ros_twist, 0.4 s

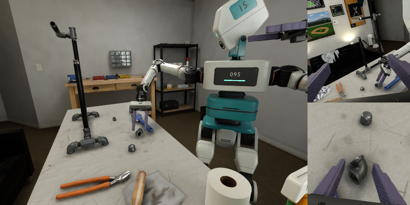R 347 -484 43, 55 18 -82, 31 -95 0, 60. L 267 64 521, 28 -96 -7, -96 -28 -9, 128. Camera 1054 -62 424, -88 -40 -26, -41 91 -2

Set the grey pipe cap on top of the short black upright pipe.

right_twist: {linear: {x: 0.043, y: 0.011, z: 0.108}, angular: {x: -0.01, y: -0.01, z: 0.02}}
right_gripper: {position: 0.054}
left_twist: {linear: {x: 0.000, y: 0.000, z: 0.000}, angular: {x: 0.00, y: 0.00, z: 0.00}}
left_gripper: {position: 0.128}
